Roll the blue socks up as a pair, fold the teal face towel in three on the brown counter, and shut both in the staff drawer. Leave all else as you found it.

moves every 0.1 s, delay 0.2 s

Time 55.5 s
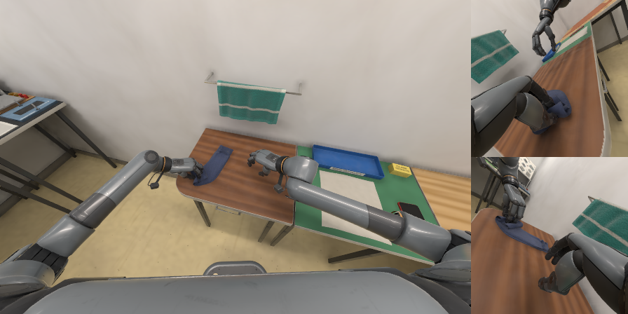C551 R522637345479595523436469570039t517519624i526575625m506575625r485575621e615589260 L455653348524597508409525467007t516466624i524444626m506441623r487449622e392598256 E498552

L501494502492489514500t503481493i499512495m500503499
L501493502492489514500t505466485i498521491m500508497r500500499
L502493502493489514500t507458476i498527486m500511495
L503493502493490514500t508459477
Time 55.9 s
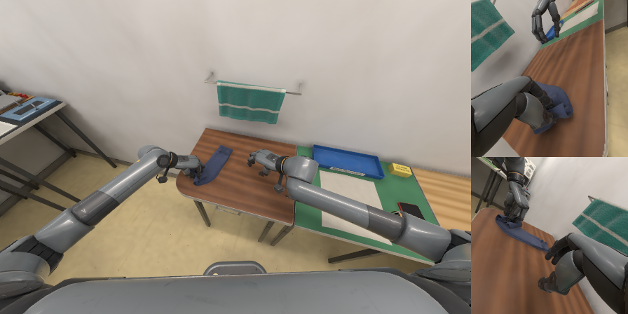C551 R522637345479595523436469570039t517519624i526575625m506575625r485575621e615589260 L455651348503600498413502451005t515464624i524446626m506440624r487449621e392596261 E498552

L502494502492490513500
L502494503491490513500t509460478
L502496503490491512500m500510496
L501497503489492511500m500511496
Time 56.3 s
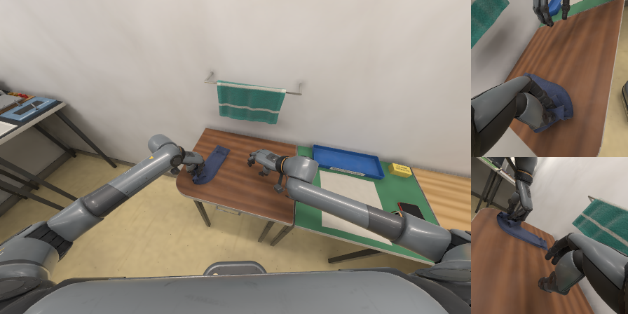C551 R522637345479595523436469570039t517519624i526575625m506575625r485575621e615589260 L455649348484598485424478439002t513462623i524446626m506441623r487449621e395595269 E498552

L501497502488492511500i498526487
L501498502487492511500r500502499
L502499502487492510500t511460478i498526487m500511495
L502499503488492510500
